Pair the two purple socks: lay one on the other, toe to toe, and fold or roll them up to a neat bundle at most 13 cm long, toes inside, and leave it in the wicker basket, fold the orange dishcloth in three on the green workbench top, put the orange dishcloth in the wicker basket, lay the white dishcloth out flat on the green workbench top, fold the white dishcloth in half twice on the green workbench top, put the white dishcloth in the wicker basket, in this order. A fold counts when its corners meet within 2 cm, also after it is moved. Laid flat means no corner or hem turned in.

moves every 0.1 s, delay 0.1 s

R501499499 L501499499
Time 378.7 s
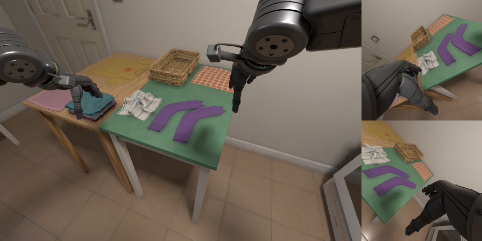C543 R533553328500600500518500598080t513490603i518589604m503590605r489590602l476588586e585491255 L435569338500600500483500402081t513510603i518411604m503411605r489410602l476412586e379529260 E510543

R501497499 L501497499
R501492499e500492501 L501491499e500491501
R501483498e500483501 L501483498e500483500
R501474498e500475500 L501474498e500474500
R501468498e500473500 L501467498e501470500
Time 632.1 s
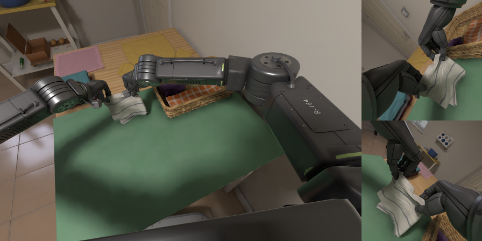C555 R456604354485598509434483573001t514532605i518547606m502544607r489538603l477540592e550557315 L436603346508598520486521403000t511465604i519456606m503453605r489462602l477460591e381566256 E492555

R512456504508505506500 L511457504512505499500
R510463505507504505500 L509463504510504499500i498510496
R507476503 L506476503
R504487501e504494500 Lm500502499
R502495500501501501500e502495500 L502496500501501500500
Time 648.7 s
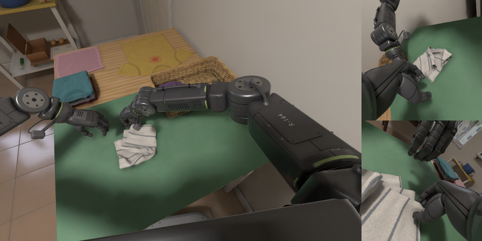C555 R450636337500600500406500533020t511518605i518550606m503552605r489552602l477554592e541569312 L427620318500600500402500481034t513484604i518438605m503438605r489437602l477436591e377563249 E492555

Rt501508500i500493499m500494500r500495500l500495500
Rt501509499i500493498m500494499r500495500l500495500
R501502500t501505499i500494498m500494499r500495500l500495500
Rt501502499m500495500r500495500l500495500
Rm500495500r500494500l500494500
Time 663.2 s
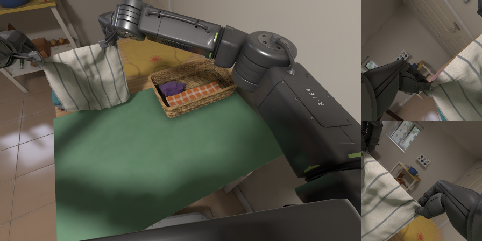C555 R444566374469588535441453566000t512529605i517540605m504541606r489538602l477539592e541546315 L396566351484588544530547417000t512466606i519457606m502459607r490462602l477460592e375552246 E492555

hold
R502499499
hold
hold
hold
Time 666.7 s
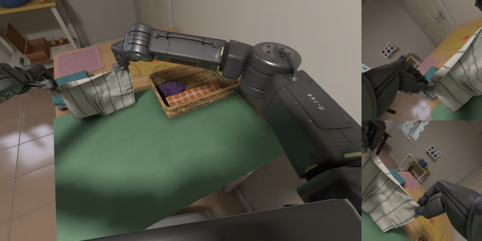C555 R451586364480595522434470569000t512529605i517540605m504541606r489538602l477539592e548552316 L399588340492596525527526407000t512466606i519457606m502459607r490462602l477460592e374554240 E492555

R519539461491499492500 L517536464485502496500
R520538461492498493500 L517536463485502496500
R520538460493498494500e516515497 L518535463485502496500
R521537461495499495500e515514497 L518535463484502496500
R521538460496499496500 L518536463484502496500
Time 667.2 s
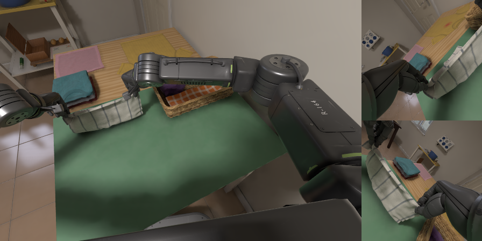C555 R459603347489599511430485570000t512529605i517540605m504541606r489538602l477539592e555558315 L406604325499600504525505403000t512465605i519457606m502459607r490462602l477460592e373555236 E492555

R521538460496499496500 L518535463484503496500
R521538460496499497500 L518535463484503496500i498510496
R520536462497499497500i500493497 L517533464484502496500
R519534464497500497500 L516532466484502497500e501504504
R516530468498500497500 L514528470486502497500
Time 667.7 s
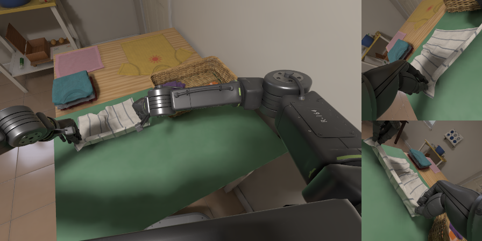C555 R467619331494600505429492570000t512529605i517540605m504541606r489538602l477539592e562567313 L414619309504598481522481404000t513465605i519456606m502459607r490462602l477460592e373557234 E492555

R514527473498500498500t501510497 L512525475489502498500
R511523479500499500500e507513494 L509522481495501499500
R509520484501499502500 L507519486500500500500
R506512491 L504512492
R504506495501500501500
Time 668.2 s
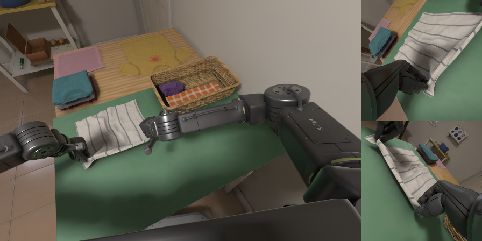C555 R472630320496600504428494570000t512529605i517541605m504541606r489538602l477539592e565574310 L419630298507595468519468407000t513465605i519456606m502459607r490462602l477460592e373559235 E492555

R502501499
hold
hold
hold
R503501499503500503500 L500501498507500502500
R504503498505500505500 L500504497514500504500
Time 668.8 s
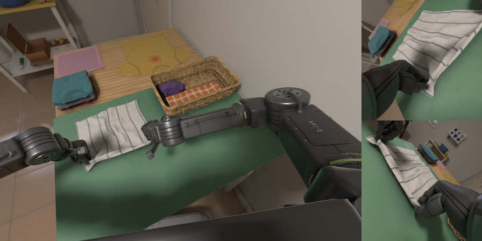C555 R473632319495600505428493570000t512529605i517541605m504541606r489538602l477539592e566575309 L419632298507595469519469407000t513465605i519456606m502459607r490462602l477460592e373559234 E492555

R506505496507500506500 L501506495519500505500
R506505495507500506500 L501506494521501505500
R506505495506500506500 L501507494522501505500
R506505496505500505500 L501507494521501504500
Rm500497498 L501505495515500503500
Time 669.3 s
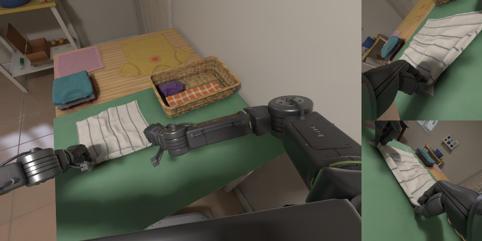C555 R474634318488598512429483568000t513530605i518541605m504540606r489538602l477539592e570580306 L419634297501600493520493402000t513465605i519456606m502459607r490462602l477460592e372559229 E492555

hold
R502500500
hold
hold
R503499499t500509497i499492497l500501500 L500501497r500499500
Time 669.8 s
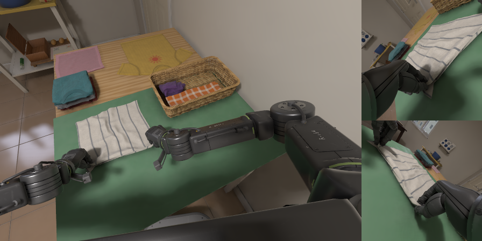C555 R475635317485598515430479568000t514530605i518542605m504540605r489538602l477539592e572582305 L419636296499600506520506402000t513465606i519456606m502459607r490462602l477460592e372559227 E492555

R504499498t500503498i500499499m500504500r499506501l498506501 L500501494t500495498i499503499m501499499r499493501l498494501
R505499497t499493500i501511501m499515501r499515501l497518502 L500501492t500509499i499490500m500488499r499485501l498482502
R505499497t499486500i500519501m500520501r500524500l499521500 L500501492t500519499i499482500m501477500r499477501l499477500
R505499496t499485500i500521499m500516499r501517499l501518499 L500501492t499521499i499481499m501481499r500484500
R504499496t499490500i500514499m500512499r501508499 L501500493t499518499i498483498m501487499r501491499l502492499
